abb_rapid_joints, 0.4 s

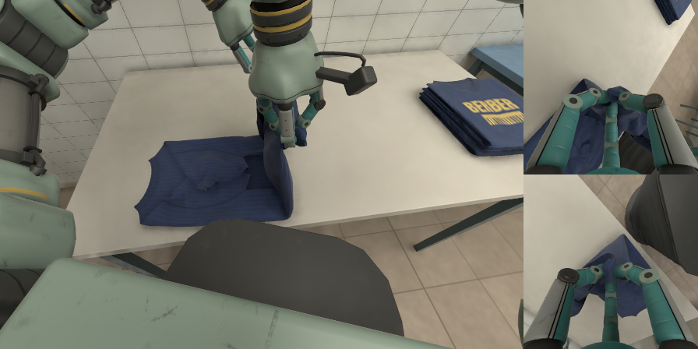R joints 116 5 -82 104 -110 129 111, 353 20 250, 5 -16 -99, -56 81 -16, 5, tips 0 -12 145, 8 4 143, -9 6 143. L joints 102 38 -80 92 -96 87 -55, 559 93 249, 19 -54 -82, 2 -83 56, 3, tips 0 11 144, 8 -3 143, -9 -4 143. Torso joints 265. Base. Head 11 54. Camera 97 17 490, 57 11 -82, 20 -98 0
T_ROB_R: MoveAbsJ [116.4,5.2,-81.8,104.5,-109.5,128.8,111.2], vmax, fine, tool0;
T_ROB_R: g_MoveTo 5.3;
T_ROB_R: Set_thumb [0.0,-12.1,144.7];
T_ROB_R: Set_index [8.2,4.0,143.0];
T_ROB_R: Set_middle [-9.1,5.5,143.2];
T_ROB_L: MoveAbsJ [102.1,38.4,-80.0,91.8,-96.2,86.9,-55.1], vmax, fine, tool0;
T_ROB_L: g_MoveTo 3.5;
T_ROB_L: Set_thumb [0.0,11.3,143.8];
T_ROB_L: Set_index [7.7,-3.5,142.7];
T_ROB_L: Set_middle [-8.7,-3.7,142.6];
Set_torso [264.9];
Set_base [0.0,0.0,0.0];
Set_head [11.4,54.3];

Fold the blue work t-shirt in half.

T_ROB_R: MoveAbsJ [116.9,9.1,-83.5,105.8,-109.7,128.4,107.0], vmax, fine, tool0;
T_ROB_R: g_MoveTo 7.5;
T_ROB_R: Set_thumb [0.0,6.0,133.6];
T_ROB_R: Set_index [-12.9,-7.4,127.4];
T_ROB_R: Set_middle [11.9,-7.2,128.0];
T_ROB_L: MoveAbsJ [102.0,35.0,-80.3,88.8,-97.1,86.1,-53.5], vmax, fine, tool0;
T_ROB_L: g_MoveTo 6.5;
T_ROB_L: Set_thumb [0.0,-4.8,134.1];
T_ROB_L: Set_index [-13.1,7.4,127.5];
T_ROB_L: Set_middle [12.2,6.9,128.2];
Set_base [-11.3,26.3,-1.0];
